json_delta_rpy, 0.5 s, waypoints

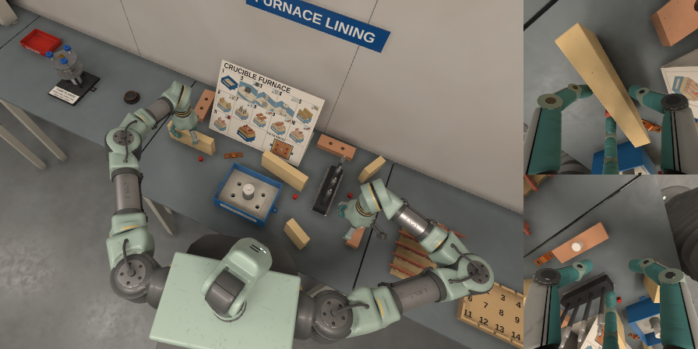R 366 -319 940, -1 0 -100, -27 96 0, 60, tips 0 -38 147, 33 19 147, -33 19 146. L 635 320 861, 1 0 -100, 97 -24 1, 60, tips 0 38 146, 33 -19 146, -33 -19 146. Base. Camera -28 -37 1953, 45 3 -89, 19 -98 6

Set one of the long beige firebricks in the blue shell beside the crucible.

{"right": {"grip": 0.43, "thumb": {"thumb_x": 0.0, "thumb_y": -0.1, "thumb_z": 0.0}, "index": {"index_x": 0.5, "index_y": 0.0, "index_z": 0.0}, "middle": {"middle_x": -0.2, "middle_y": 0.0, "middle_z": 0.0}}, "left": {"position": {"x": -0.2, "y": 0.4, "z": -0.2}, "grip": 0.17, "thumb": {"thumb_x": 0.0, "thumb_y": -14.3, "thumb_z": 0.2}, "index": {"index_x": -12.0, "index_y": 7.0, "index_z": 0.0}, "middle": {"middle_x": 12.0, "middle_y": 6.0, "middle_z": 0.0}}, "base": {"forward": 0.0, "left": -0.1, "turn_left": 0.0}}
